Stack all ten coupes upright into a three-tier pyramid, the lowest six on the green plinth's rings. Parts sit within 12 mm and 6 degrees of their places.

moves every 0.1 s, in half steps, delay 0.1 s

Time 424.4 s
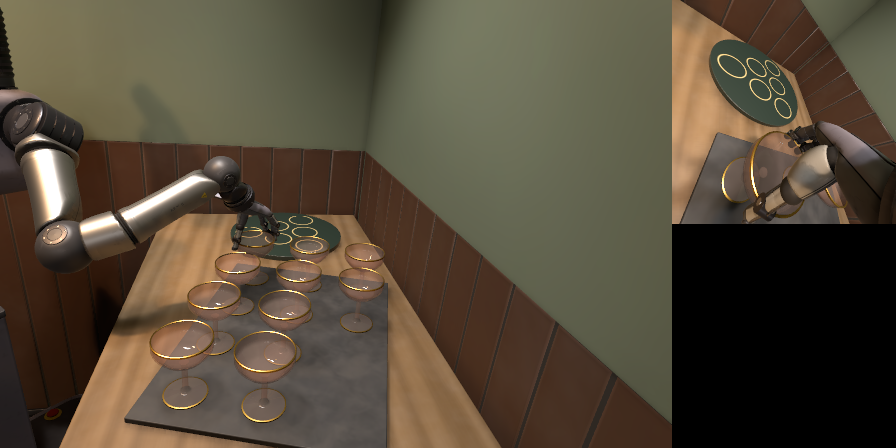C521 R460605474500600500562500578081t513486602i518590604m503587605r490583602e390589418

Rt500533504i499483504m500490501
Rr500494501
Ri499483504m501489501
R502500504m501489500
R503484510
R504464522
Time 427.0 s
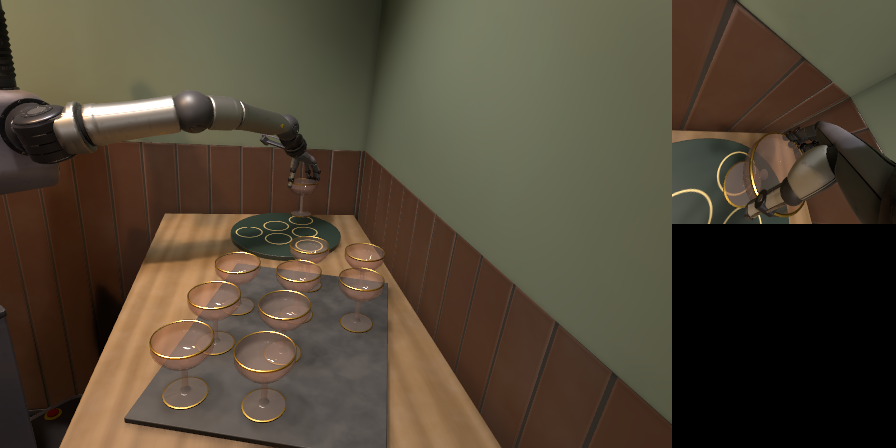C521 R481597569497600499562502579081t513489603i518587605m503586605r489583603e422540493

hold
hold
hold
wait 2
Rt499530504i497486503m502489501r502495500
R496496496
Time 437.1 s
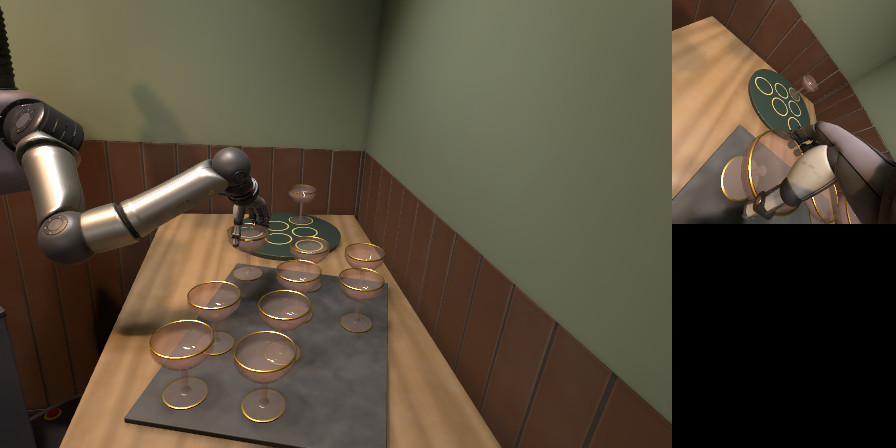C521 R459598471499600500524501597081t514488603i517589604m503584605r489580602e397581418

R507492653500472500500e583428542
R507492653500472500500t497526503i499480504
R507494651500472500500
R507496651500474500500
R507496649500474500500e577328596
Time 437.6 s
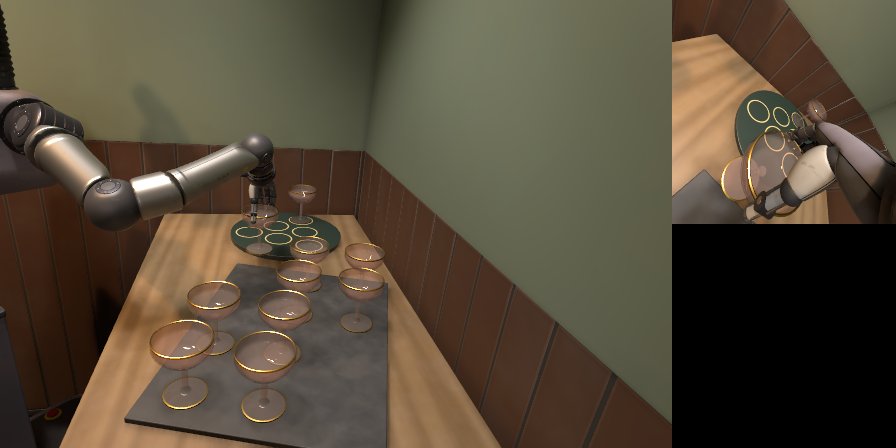C521 R460597501498600499504501600081t513487602i518589604m504584605r490580602e414562427

R509496647500474500500e567332625
R511498649500474500500
R511500655500474498500
R506502659500474498500
R505504655502476498500t497526503m500488500
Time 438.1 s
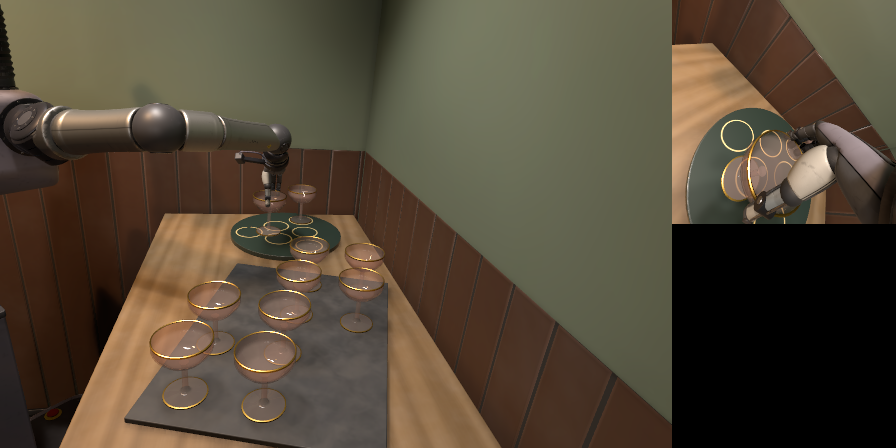C521 R463596529498600497487503599081t513487602i518589604m504584605r490580602e424536454

R500506638502480500500
R498508612
R498506578
R497504544
hold
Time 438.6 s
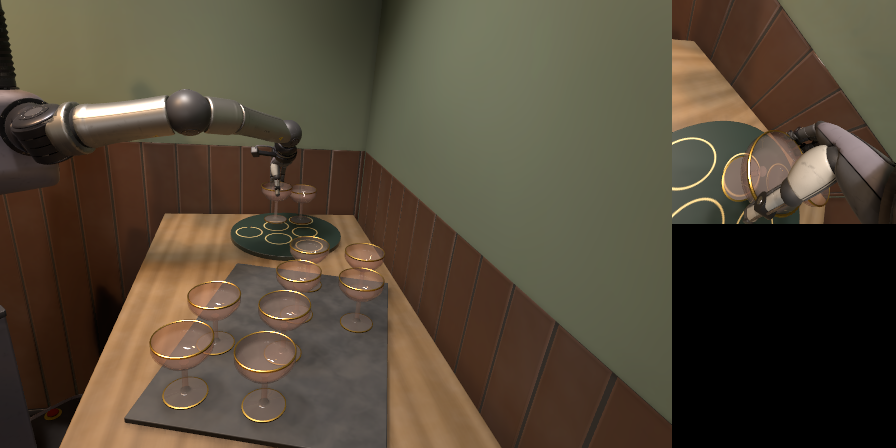C521 R463598552498600497477502597081t512487602i518589604m503584605r489580602e425537477

hold
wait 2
Rt497525503
hold
R496494498
R496494496
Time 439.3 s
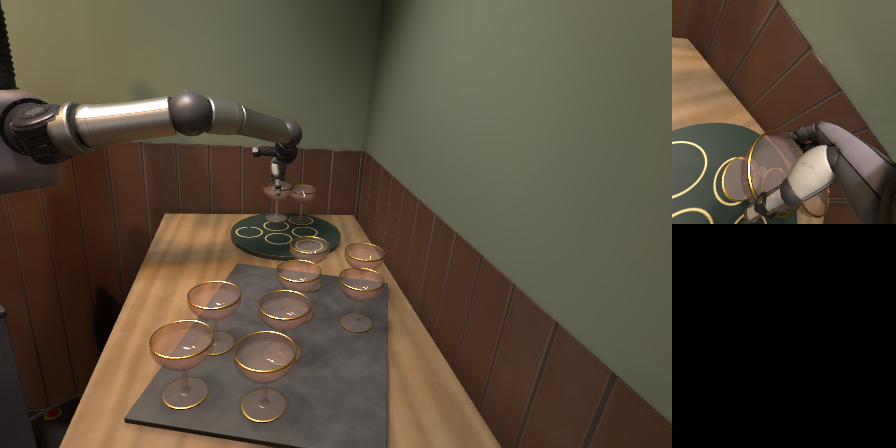C521 R463598553498600498477502597081t512487602i518589604m503584605r489580602e425537478

hold
hold
hold
hold
R496510502500500498500t498524503i499479504
R494522504500500496500
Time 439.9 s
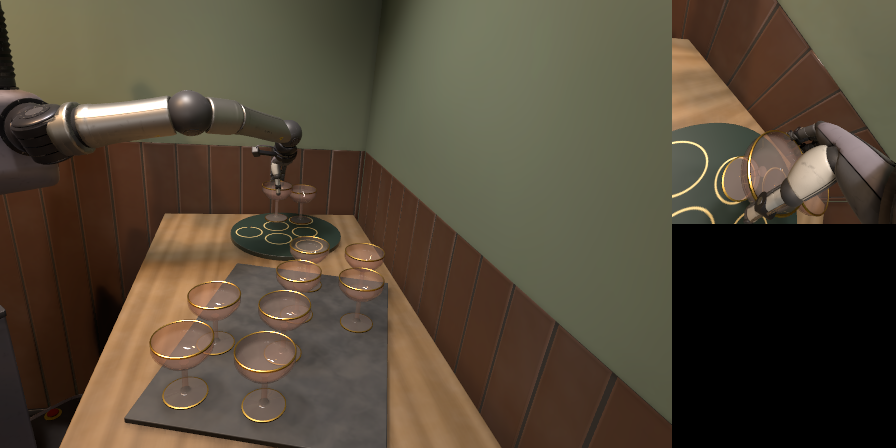C521 R463598553498600498477502597081t512487602i518589604m503584605r489580602e425537477

R494532504
R496532502
R496526500
R498520500
hold
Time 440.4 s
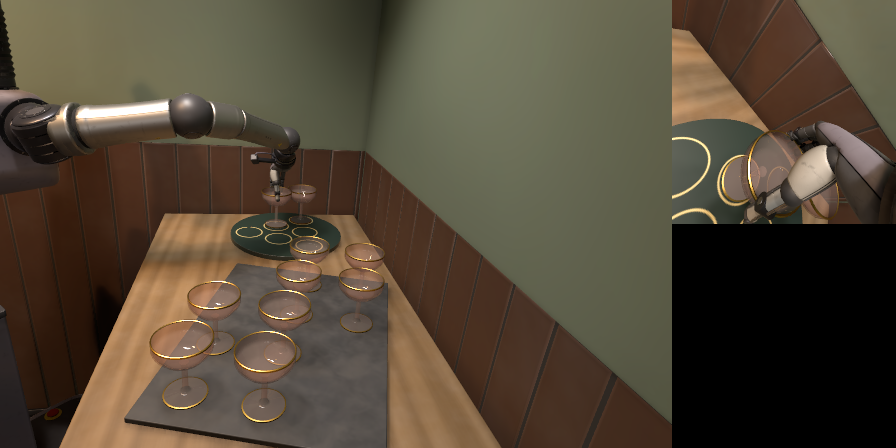C521 R463604553500600498477502597081t512487602i518589604m503584605r489580602e426540478

R498504500t499517503i499484504m500491500r501497500
Rt500506502i500495502m500497500r500499500
R496504500500502500500t500499500i500501500m500501500r500501500
Rt500498499i500503499m500502500r500502500
Rt500499499i500504498m500503500r500504500
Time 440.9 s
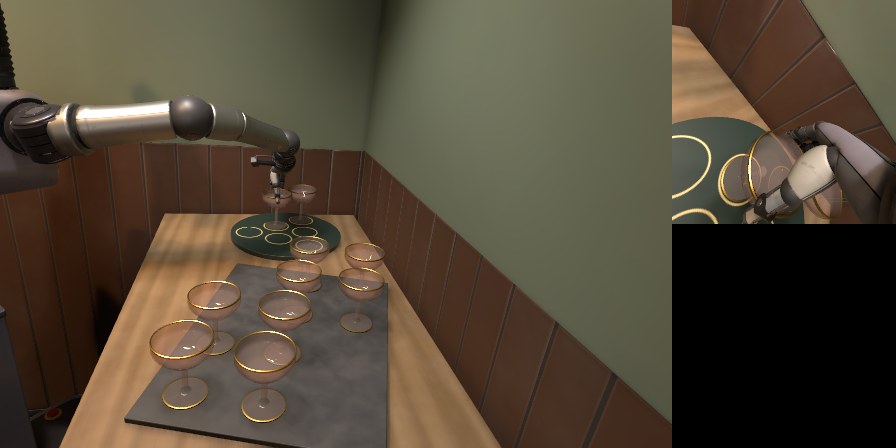C521 R463605554500600498477502597081t512483601i518590604m503585605r489581602e426540478

Rt500498499i500505497m500504500r500505500
Rt501493496i500514491m500512495r500516495
Rt501495496i500512491
R498494500t501499498
R498474500t500502500i500499499
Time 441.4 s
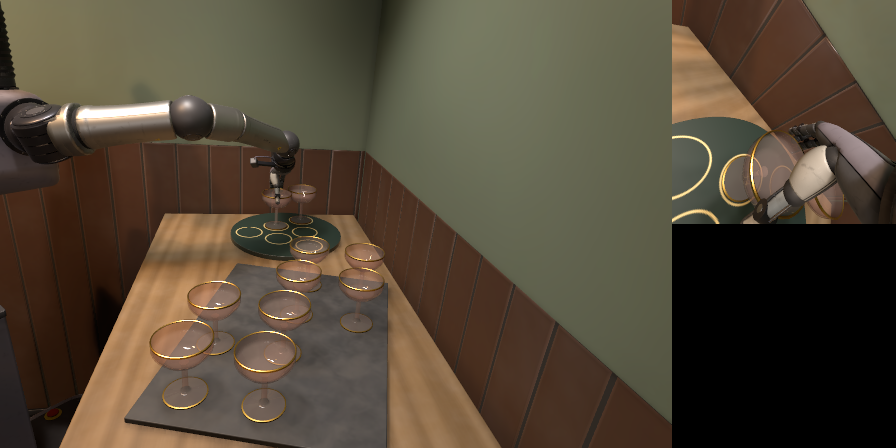C521 R463605553500600498477502597081t513478597i517602596m503597601r489597598e426540477

R498450496504498498500t501503502i500496503
R503434482504504498500t502501501i500495504
R509432461504510500500t502501500
R523444428502524500500t499500500
R534460396502534500500
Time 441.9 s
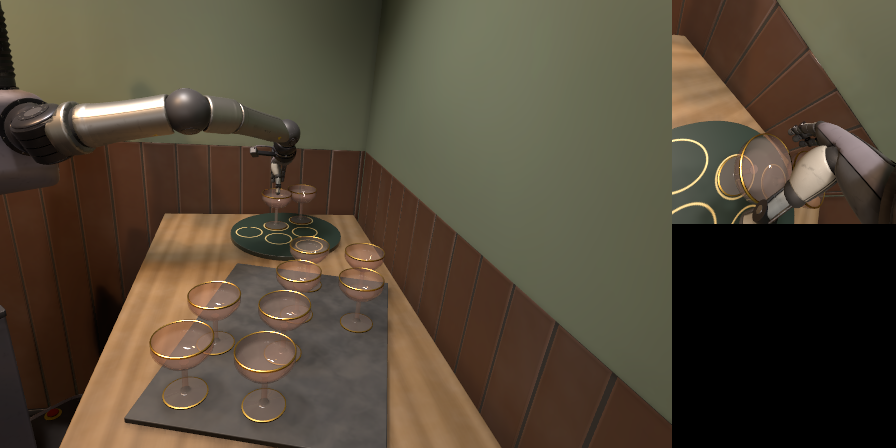C521 R465595549500600500482500598081t514481598i517598599m503598600r489598597e425535471

R541476375500542500500e491498381
R542486365500544500500
R542494361500546500500
R542498361500546500500
R542500363500546500500
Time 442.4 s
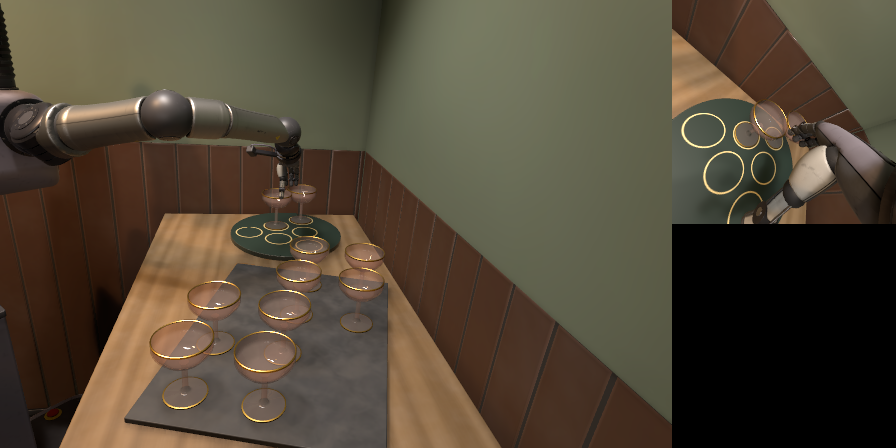C521 R474592523501600500512500599081t512481599i517598599m503598600r489598597e422536447

R542502365500546502500e473592400
R544504367500546502500
R546506363500546500500e467620429
R549506359498548500500
R547506357498548500500
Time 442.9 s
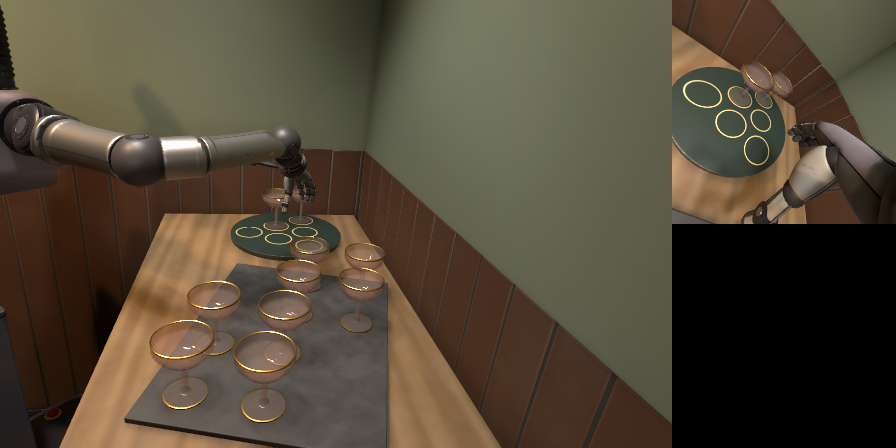C521 R483593497500600501541499591081t512481599i517598599m503598600r489598597e416556430

R547508359498544500500
R542510367498538500500
R534514392498526500500
R526516420498516500500
R514512453
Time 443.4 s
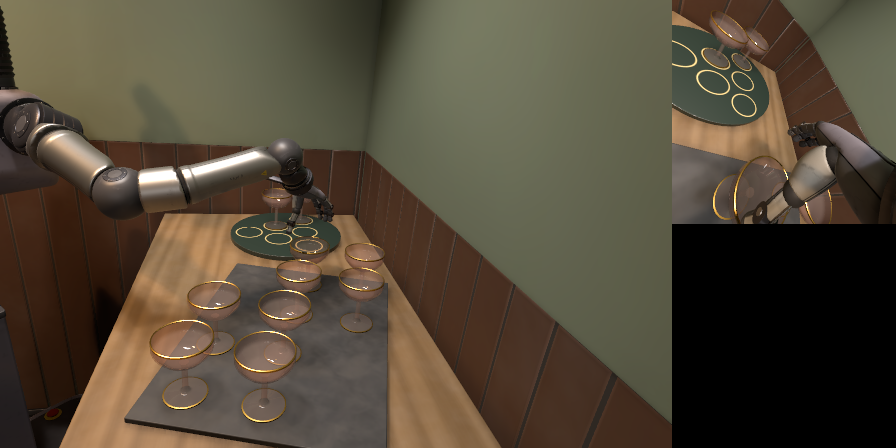C521 R491595473500600501561499579081t512481599i517598599m503598600r489598597e411566425

hold
hold
hold
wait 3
R500498504
hold
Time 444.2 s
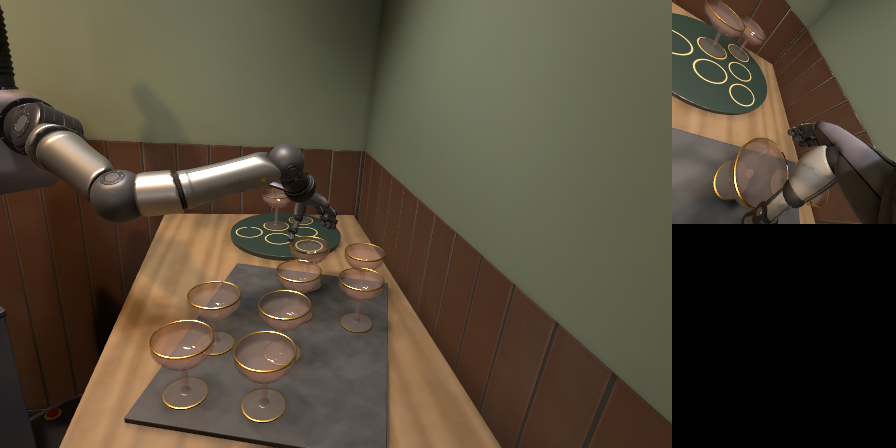C521 R492596470500600500562500579081t512481599i517598599m503598600r489598597e411566425

hold
hold
hold
R498520502
R498542500t500504502i500495503m500496503r500497502
R498558500t500505502i500494503m500495503r500496503
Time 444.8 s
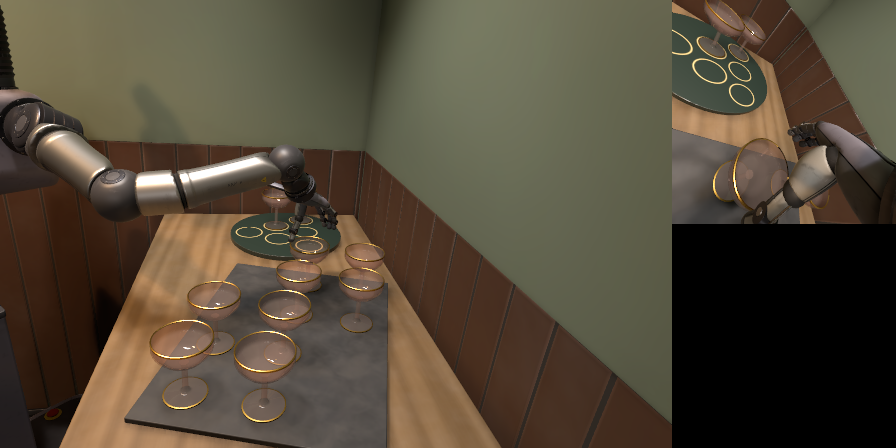C521 R492598470500600500562500579081t512481599i517597600m503598601r489598598e411567425

R498556500i500494504m500495503r500496503
R498542500t500503502i500494503m500494503r500495503
R498524502i500495502m500495502r500494502
Rt500502501i500495502m500495501r500494502
R498504502t500503501i501500500m500495500r500495501
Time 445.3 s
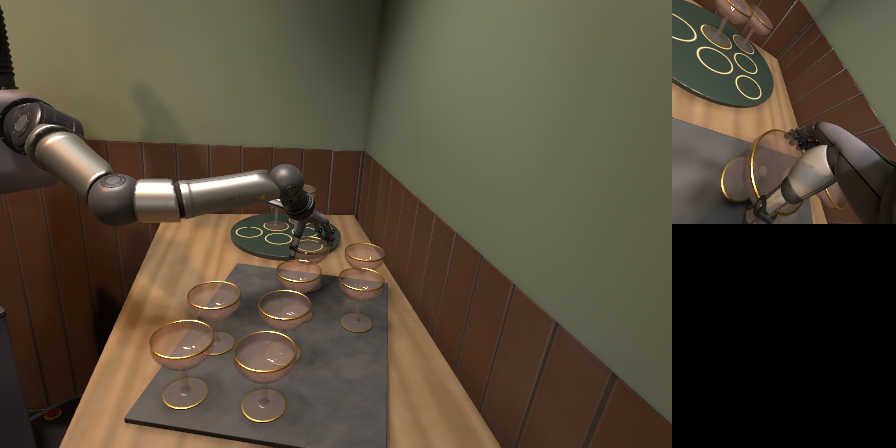C521 R492606470500600501562499579081t512485601i517589604m503589605r489590602e410568425

R498504500t500501500i500501500m500495500r500494500
Rm500494500r500495500
Rt501502500i500499500m500499500r500496500
Rt501512504i500492503m500497501
R498500502t501524505i500487504m500494501
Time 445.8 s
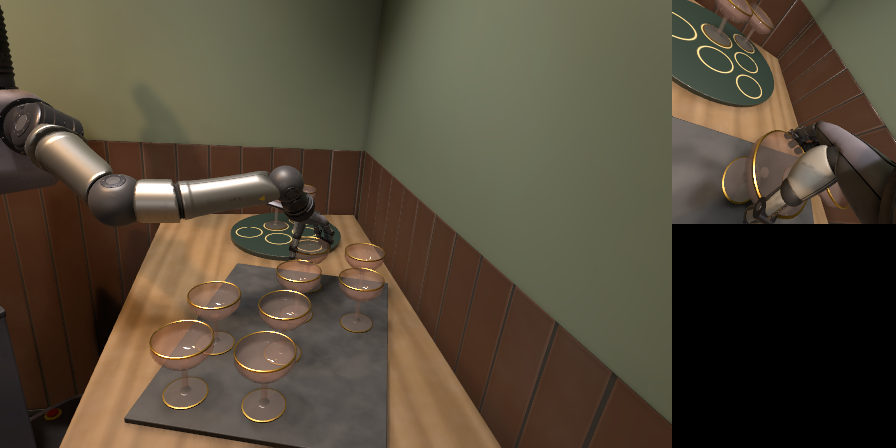C521 R492607470500600500562500579081t512487601i518589604m503586605r490583602e410568425

Rt500531504i500483504m500490501
hold
Rr500495501
R500498504i499484503m501490500r500494501
R499482510500500500500t500527502m501489500
R498464522
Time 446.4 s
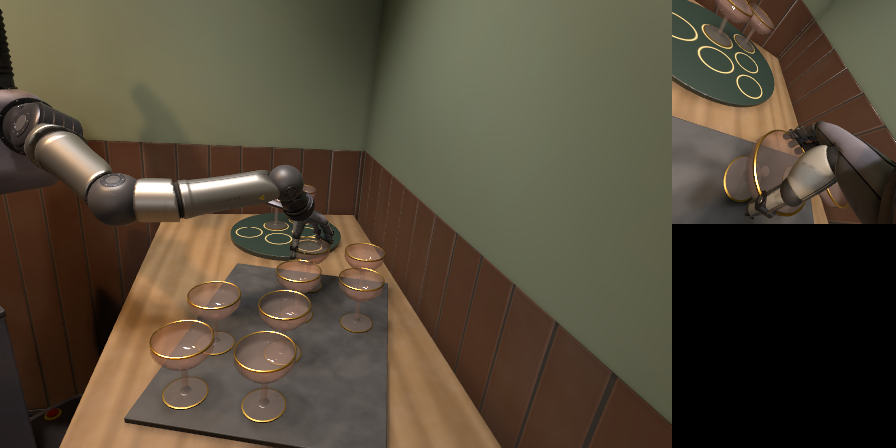C521 R492606470500600500562500578081t513491603i518588604m503586605r489584602e410568425

R496452556500500500500
R491450594
R487458625t497524502i499482504m501486500r501493501
R487470643500500502500
R487480651
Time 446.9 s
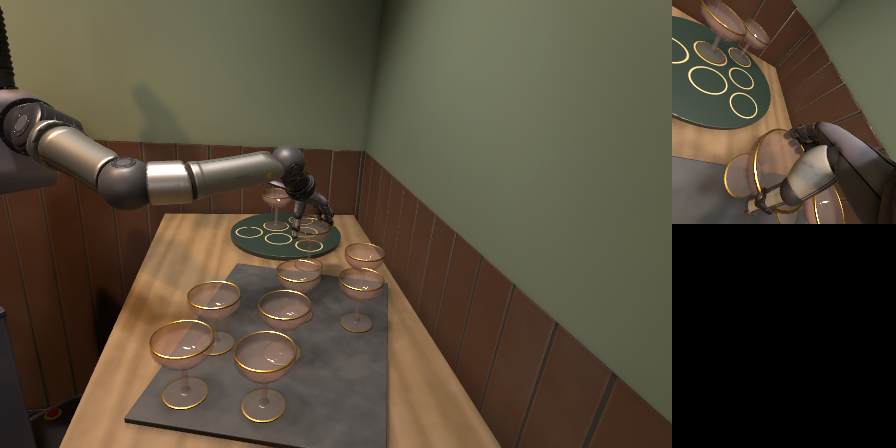C521 R491598487499600500562501579081t514491603i518589604m503587605r489585602e415558429

R487486651
R485490653t496524502
R485492653
R485496655502500502500
R486498657e523456628
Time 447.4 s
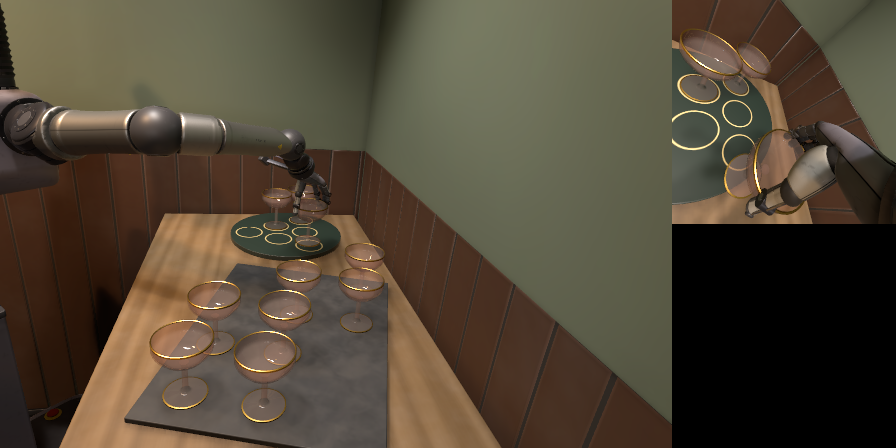C521 R489596516498600499562502578081t513491603i518589604m503587605r489585602e423538447

R485500653e519474630
R485504645t496524502e513492625
R485506619
R487508591
R492506554
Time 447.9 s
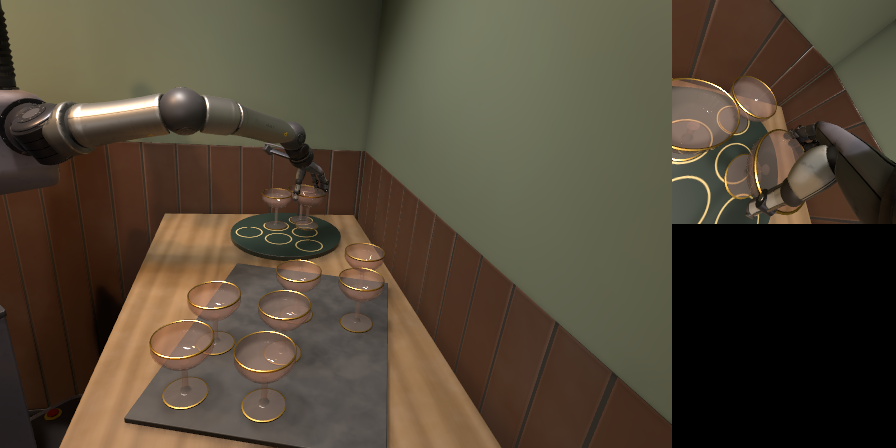C521 R487598542497600500562502578081t512491603i518589604m503587605r489585602e425535470

R494502528
hold
hold
R496496500
hold
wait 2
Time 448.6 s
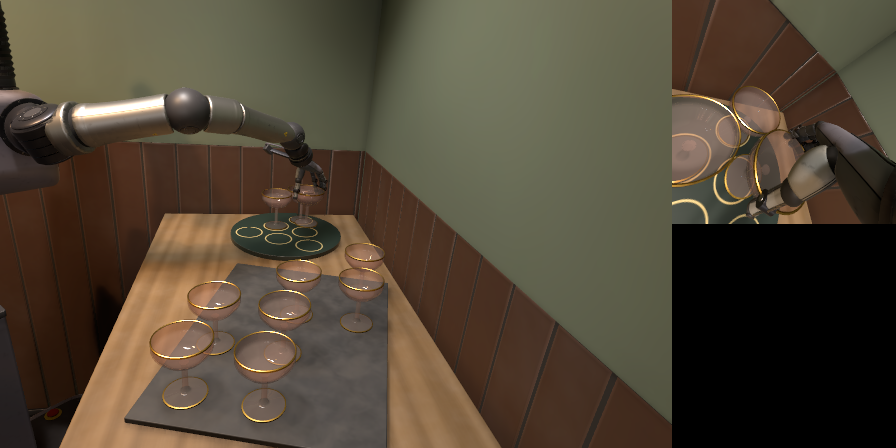C521 R486598546497600500562501579081t512491603i518589604m503587605r489585602e425536473

R496496496
hold
R496496496
Rt496523502i498482504m502486501
hold
hold
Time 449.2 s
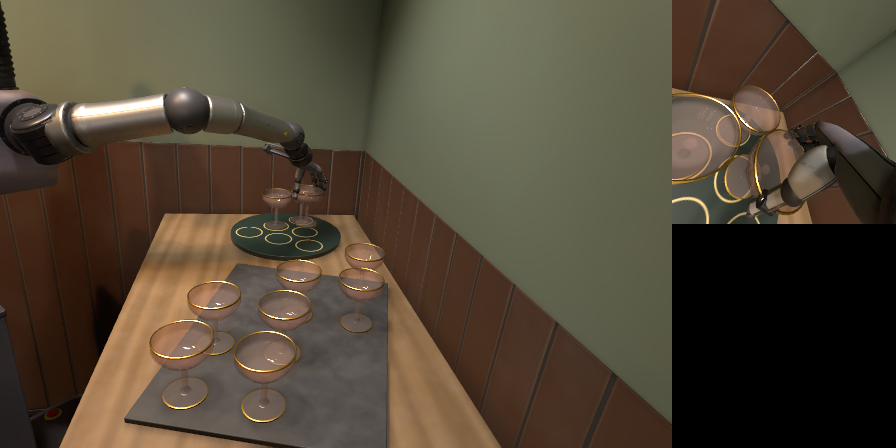C521 R486598545497600500562501579081t511491603i518589604m504587605r489585602e425535473

R496510502496500498500
R494522502494500496500
R494534502494500496500t498523502m501486500
R494534502
R496530500
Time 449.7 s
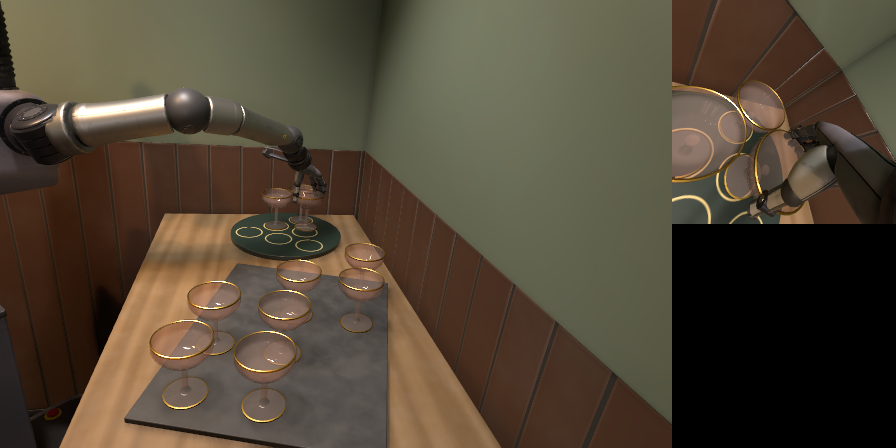C521 R486603546499600498562502578081t511491603i518590604m504587605r490585602e425536474

R496520500
R496512500
Rt499517502i499486503m501490500r501494501
R498502500500502500500t500506501i499495501m500497500r500498500
Rt500499500i500501500m500501500r500501500
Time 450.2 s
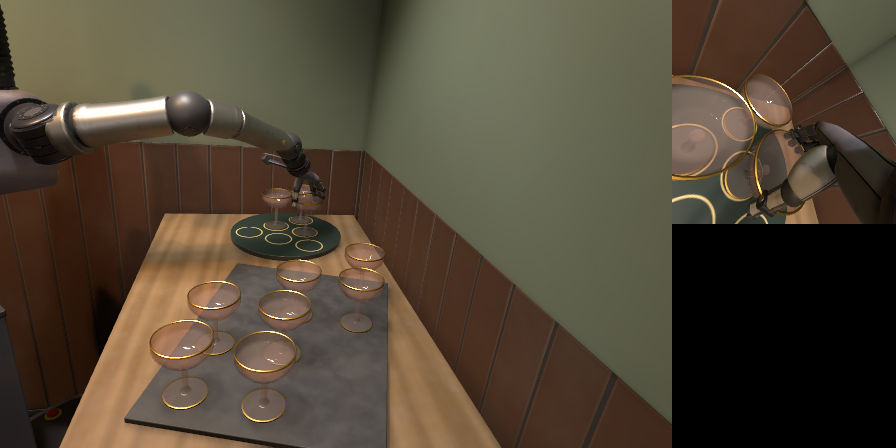C521 R486605545500600498562502578081t512491603i518589604m503588605r490585602e426537475

Rt499498500i500502499m500502501r500502500
R498502502500502500500t499497499i500503498m500503499r500503500
Rt500498499i500503497m500504498r500504500
Rt499493496i500511493m500509495r500511495
Rt500494496i499512491m500507496
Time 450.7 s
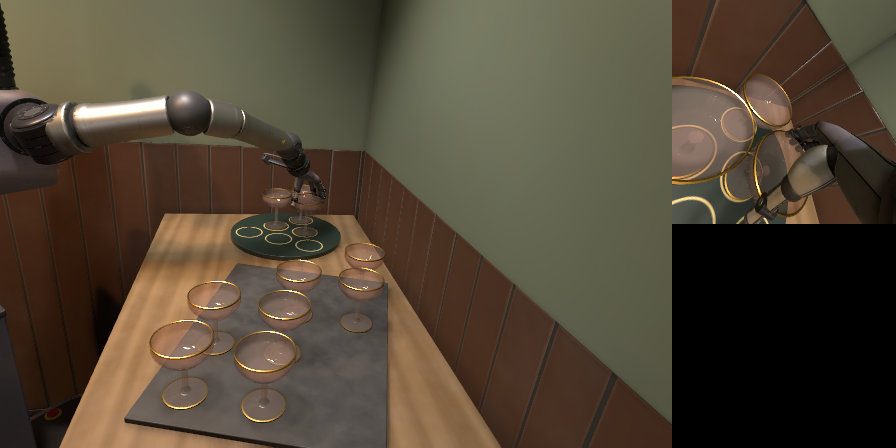C521 R486605546499600498563502578081t510483600i518595602m503593603r489591601e426537475

R498496500t500494495i499513489
R498472500502500500500t501499498i500503496
R496446496504498498500t502502501i500495503
R498430476504500498500i500492506
R498428448504502498500t502502501
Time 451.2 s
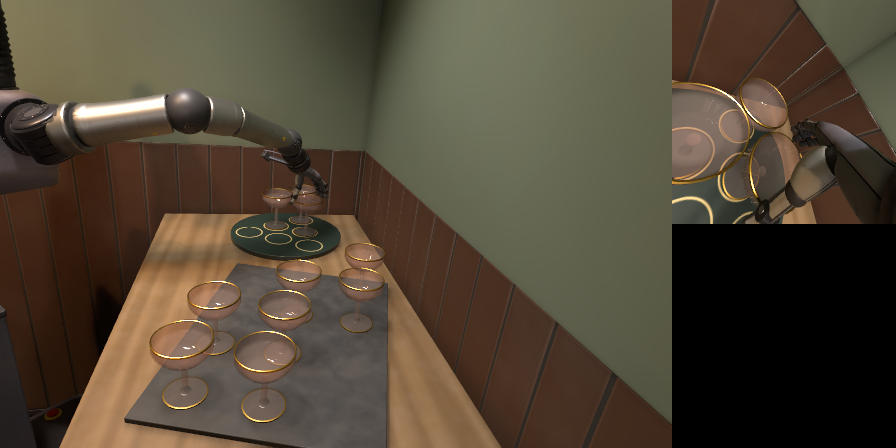C521 R486600545500600499563501578081t512480598i518601597m503598600r489598597e425535473

R501442410502508500500e491480403
R501460378502512500500
R501476356500514500500
R499486348500514500500
R497494347500514500500e470566359
